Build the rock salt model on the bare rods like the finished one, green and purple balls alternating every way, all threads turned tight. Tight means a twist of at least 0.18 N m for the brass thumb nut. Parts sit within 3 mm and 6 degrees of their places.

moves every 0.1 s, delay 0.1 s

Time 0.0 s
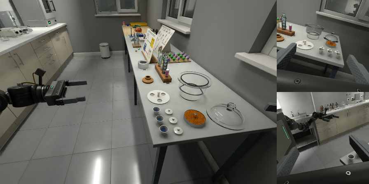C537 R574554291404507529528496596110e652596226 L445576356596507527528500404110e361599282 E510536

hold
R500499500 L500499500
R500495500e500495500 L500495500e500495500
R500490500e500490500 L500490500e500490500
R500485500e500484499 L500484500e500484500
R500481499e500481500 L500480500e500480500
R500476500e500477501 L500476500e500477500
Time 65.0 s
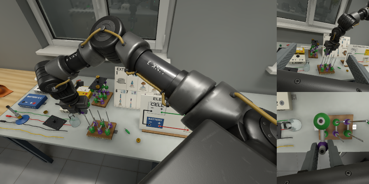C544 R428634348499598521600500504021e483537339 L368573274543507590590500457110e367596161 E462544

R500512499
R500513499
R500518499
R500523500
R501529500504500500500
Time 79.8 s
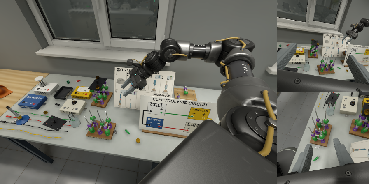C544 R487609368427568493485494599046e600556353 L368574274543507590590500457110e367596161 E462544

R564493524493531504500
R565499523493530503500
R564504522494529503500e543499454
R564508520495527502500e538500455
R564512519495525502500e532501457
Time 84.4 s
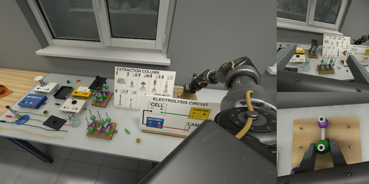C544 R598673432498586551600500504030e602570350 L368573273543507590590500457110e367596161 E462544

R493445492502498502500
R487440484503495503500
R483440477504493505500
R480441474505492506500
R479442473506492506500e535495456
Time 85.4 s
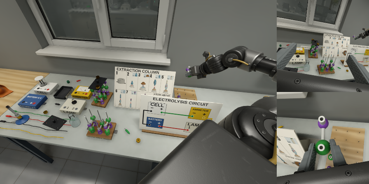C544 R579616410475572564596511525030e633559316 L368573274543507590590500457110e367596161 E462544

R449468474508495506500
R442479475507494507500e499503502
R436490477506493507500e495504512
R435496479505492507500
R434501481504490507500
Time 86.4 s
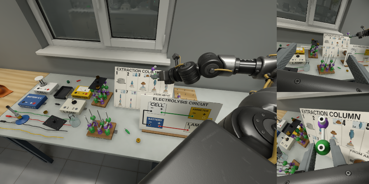C544 R517607389443555562582526552030e619556337 L368573274543507590590500457110e367596161 E462544

R435504481496494501500e447492547
R437506479496497499500e437488549
R438509476495500496500e419480550
R440513473494503494500e400473547
R448514474494507492500
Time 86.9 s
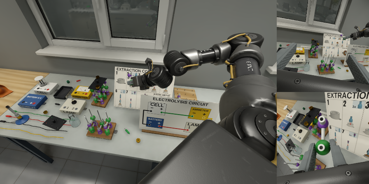C544 R485611378443561555580528553030e583549361 L368573274543507590590500457110e367596161 E462544

R455515474495511491500
R461515475495513490500
R462516474494515489500
R462519471493517487500
R460522468492519486500e389479456
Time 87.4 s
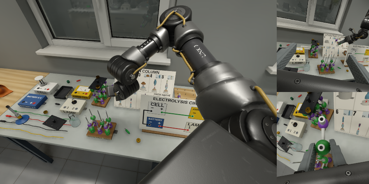C544 R464619365467575557593517532030e521533362 L368573274543507590590500457110e367596161 E462544

R457524464491520486500e397477442
R455523463492517488500e414485439
R456522464493513490500e435504449
R467519474495508494500
R481516486497504497500
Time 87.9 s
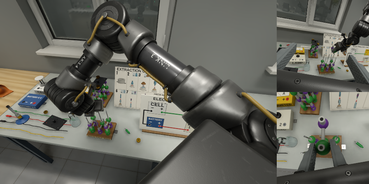C544 R443631349497585553600500505030e483531337 L368573274543507590590500457110e368596162 E462544

R493511495
R498505499
hold
hold
hold
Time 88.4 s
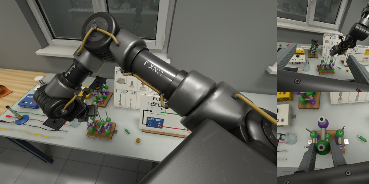C544 R440634347498586552600500504030e479534335 L368573274543507590590500457110e367596161 E462544

R500504501500499501500
R500509501500498501500
R501512501
R500512500
R500517499
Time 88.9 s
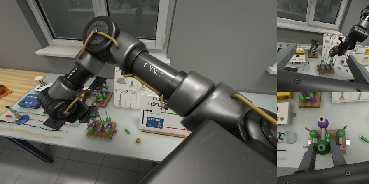C544 R440638347497586552600501505030e479537335 L368573274543507590590500457110e367596161 E462544

R500523499
R500532500
R500538500
R500542500e497540501
R500541500e500540502
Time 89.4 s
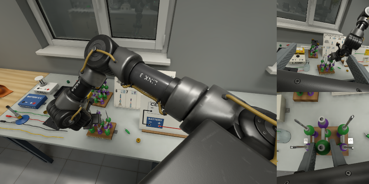C544 R440654347497586552600500505030e477551335 L368573274543507590590500457110e367596161 E462544

R500533500
R500522500500500500511
R500512499
hold
hold
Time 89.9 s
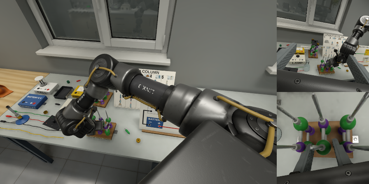C544 R440665347497586551600500505041e477561335 L368573274543507590590500457110e367596161 E462544

hold
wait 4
R500487501
R500473501
R501455500
R502443500
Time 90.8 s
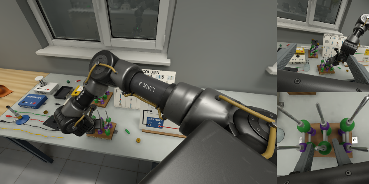C544 R440660347497586552600500505041e477557336 L368573274543507590590500457110e367596161 E462544

R504436502500503502500e510446504
R510437506500507504496e514440502
R524445513500513507500e524445508
R538454520500519509500e533448512
R549460524499523511500e542454517
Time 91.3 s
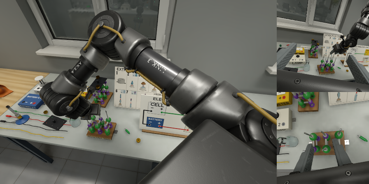C544 R447628351497585552599508493037e488526341 L368573274543507590590500457110e367596161 E462544

R552463524498525513500e551462522
R553466523495526514500e562470527
R554469523492527514500e573476528
R557474525489528514500e585483528
R559481525487528515500e594493525
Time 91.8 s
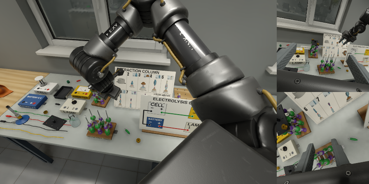C544 R470612361498588547585526455037e513513350 L368573274543507590590500457110e367596161 E462544

R561487526486529516500e602506522
R562492525487529517500e604518515
R562496524488529517500e601525505
R562499523489529518500e599530494
R562504522489529518500
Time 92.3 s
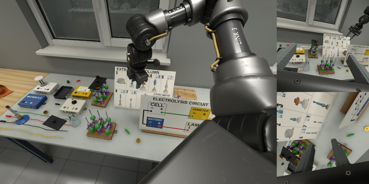C544 R500605373491595529543530415037e562517359 L368573273543507590590500457110e367596161 E462544

R562508521489529517500
R562514520488529516500
R561520518486529514500
R559525515483528511500
R557529513482528508500
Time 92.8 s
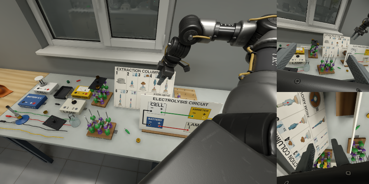C544 R534612385473595515483511402037e609544346 L368573273543507590590500457110e367596161 E462544

R555533511481528505500
R554537509482528501500
R552541508484528497500
R550545507486528493500
R547547506490528490500
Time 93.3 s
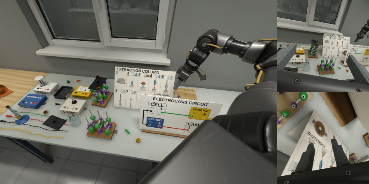C544 R562630390472596500438482424037e615553341 L368573274543507590590500457110e367596161 E462544

R545550505494528487500e494508506
R542551504497526486500e494511505 Le501501500
R541551503499525486500
R539550501500523488500
R534547500501520490500
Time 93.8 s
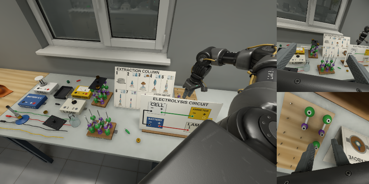C544 R582653392491600499410491458037e613556343 L368573274543507590590500457110e367596161 E462544

R522535500501513494500
R511523500501507497500
R504511499
R501504499500500500500
hold
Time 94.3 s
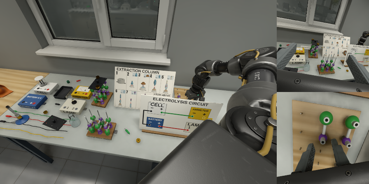C544 R593669392501600500403501477037e609560346 L368573274543507590590500457110e367596161 E462544

hold
hold
R499511500
R499522500e492513505
R499527500e490516506
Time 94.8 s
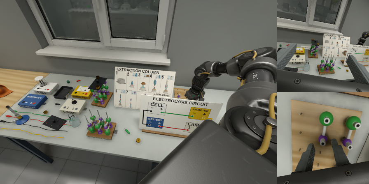C544 R592672392500600500403500477037e608561347 L368573274543507590590500457110e367596161 E462544

R500523500e491511505
R500514500
hold
hold
R500499500500500500479
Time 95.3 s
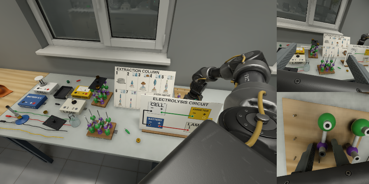C544 R592679392500600500403500477037e604566349 L368573274543507590590500457110e367596161 E462544

hold
hold
R500501500
hold
hold
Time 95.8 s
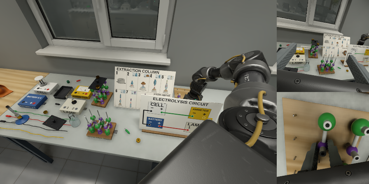C544 R592679392500600500403500477021e604566350 L368573274543507590590500457110e367596161 E462544

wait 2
R500492500
R500481500
R500466500501500502500
R498454500501499503500
R490444501504493509500
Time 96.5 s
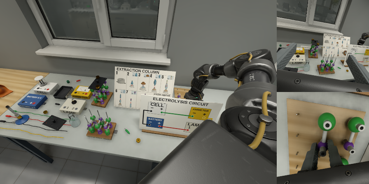C544 R592670391499600501403499477021e611561344 L368573273543507590590500457110e367596161 E462544

R480439503507487515500
R471438503510480517500
R466440502512474515500
R459442500515471514500
R455446498517470513500
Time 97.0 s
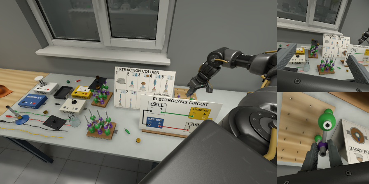C544 R579640393474596512417484447021e624557331 L368573274543507590590500457110e367596161 E462544

R450453495519470512500
R446459493520471512500e508503490
R441464491520471511500e503505495
R438469491520471509500
R435474491519471507500
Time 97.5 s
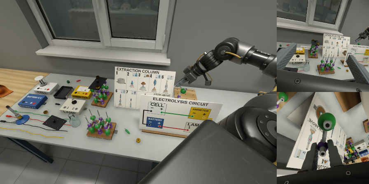C544 R553618390447582522457496410021e627558327 L368573274543507590590500457110e367596161 E462544

R434477492517471505500
R433481492515470501500
R433484493514469498500
R432487492512467495500
R431491491511466493500e442479548
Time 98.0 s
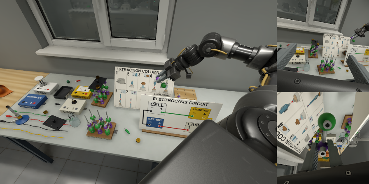C544 R523609386436575514503520402021e617554339 L368573274543507590590500457110e367596161 E462544

R433497489510467491500
R435500486510467489500
R437505479509467488500
R438508475510467488500
R441513470511468488500
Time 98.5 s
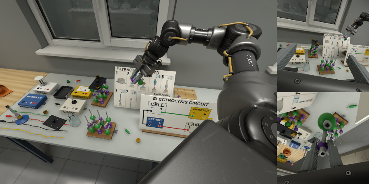C544 R489607379447585492560530426021e583544361 L368573274543507590590500457110e367596161 E462544

R444516466512469487500e412480511
R447520463512470486500
R450523462512470485500
R453528462512469484500
R456531464512470485500
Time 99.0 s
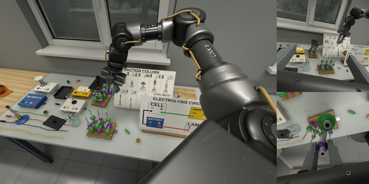C544 R459618361479597488596518481021e528535364 L368573274543507590590500457110e367596161 E462544

R458531466511472487500
R463529470509477491500
R474523479506485495500
R487518488503492497500
R495509495
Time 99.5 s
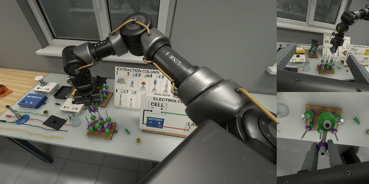C544 R442631347499600499598501520021e500538353 L368573274543507590590500457110e368596161 E462544

hold
hold
R501500500
hold
R501502500
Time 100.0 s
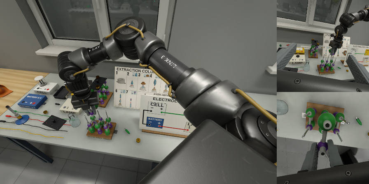C544 R440633346500600500597500523021e496540351 L368573274543507590590500457110e367596161 E462544

R501505499500502500500
R501508499e498502499
R501509499
R500509499
R500510500
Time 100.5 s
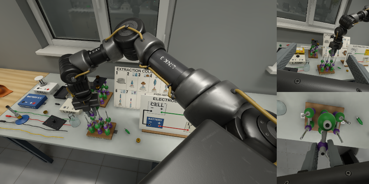C544 R441636345500600500598500521021e496541351 L368573274543507590590500457110e367596161 E462544

R500517501
R501528500
R501533499
R500529500
R500519500500500500511
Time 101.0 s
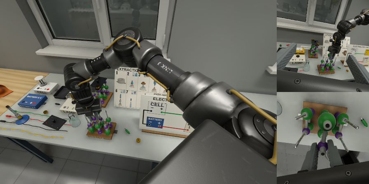C544 R441649345500600500598500521021e494551351 L368573274543507590590500457110e367596161 E462544

R500509500
hold
hold
hold
hold
R500488500
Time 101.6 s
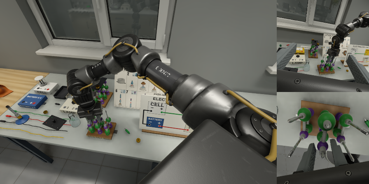C544 R441652345500600500598500521032e494552351 L368573274543507590590500457110e367596161 E462544

R501473500
R504456503
R509449508500500500514
R524457520e530466513
R539471532499499501500e544475520
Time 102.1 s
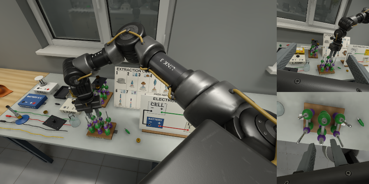C544 R442637347500600500598500521032e498542352 L368573274543507590590500457110e367596161 E462544

R549484541e553484523
R552490543499499501500e554489520
R552492542
R552494539499500499500
R553497537498500497500
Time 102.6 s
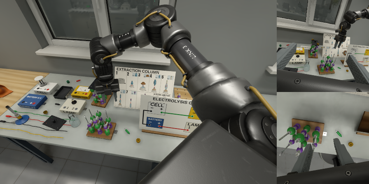C544 R465628365498600499597502522046e522534362 L368573273543507590590500457110e367596161 E462544

R555501535497500496500
R557502533498498496500
R560502530499497497500e540497503
R562503524500497498500
R563504518502498500500
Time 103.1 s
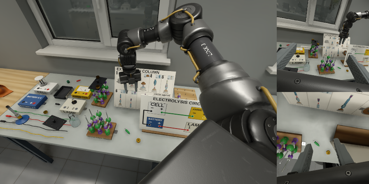C544 R497628384503600495597498525046e548533365 L368573273543507590590500457110e367596161 E462544

R564506511503499502500e565510497
R566506506504501504500e573515492
R565508501504503505500
R565510497504504505500
R563515493503505505500
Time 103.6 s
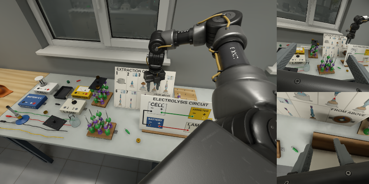C544 R526631388499600500597501524046e576538362 L368573273543507590590500457110e367596161 E462544

R559521491503504504500e563529471
R557530490502503501500e550531473
R553537492500501499500e539528477
R549544493498499498500e524523484
R544548494498498497500e513519489
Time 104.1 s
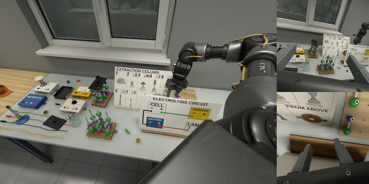C544 R555643384494600504598505519046e605551349 L368573274543507590590500457110e367596161 E462544

R539548495498498496500e505515494
R533545495498497496500e499515500
R522535497e497512502
R511524498500499499500
R504512499
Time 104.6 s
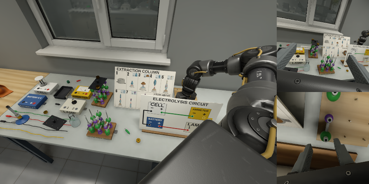C544 R574666382500600500597500523046e608559347 L368573274543507590590500457110e367596161 E462544

hold
hold
hold
hold
R500512500
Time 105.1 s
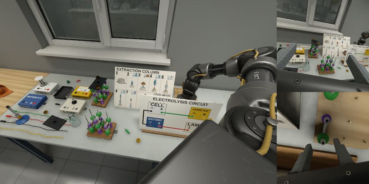C544 R575669382500600500597500523046e608560347 L368573274543507590590500457110e367596161 E462544

R500523500
R501527500
R500523501
R500513500500500500500
R500505500
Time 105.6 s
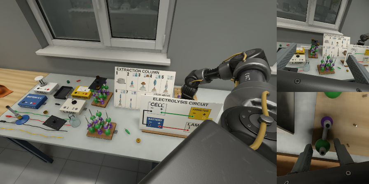C544 R575679382500600500597500523046e604564350 L368573274543507590590500457110e367596161 E462544

hold
R500499500500500500479
hold
R500500500
hold
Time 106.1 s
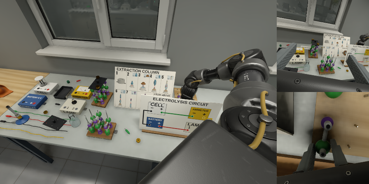C544 R575680382500600500597500523030e603565350 L368573274543507590590500457110e367596161 E462544

hold
hold
R500493500500500500494
R500483500
R500468500
R499456500500501502500
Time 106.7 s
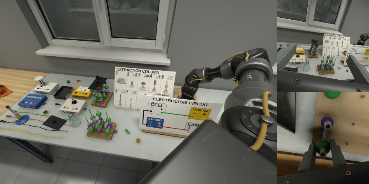C544 R575673382500600500597500523030e606562348 L368573273543507590590500457110e367596161 E462544

R496445503500504506500
R493438506501506511500
R488436507504506513500
R483436507508505513500
R473440506514503514500
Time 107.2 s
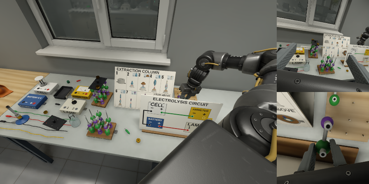C544 R572646384485599505598514516030e617557338 L368573274543507590590500457110e367596161 E462544

R464444505519502515500
R454451503522500515500
R447457502523498514500
R440467501522497510500
R437476502520496506500
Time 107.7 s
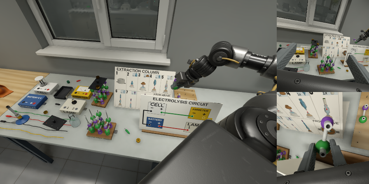C544 R548620386462584540592529525030e626557328 L368573274543507590590500457110e367597161 E462544

R434484502516495504500
R434488501513495503500
R434490499509495502500
R434491498506495501500e447487547
R434493495503495500500e439484546
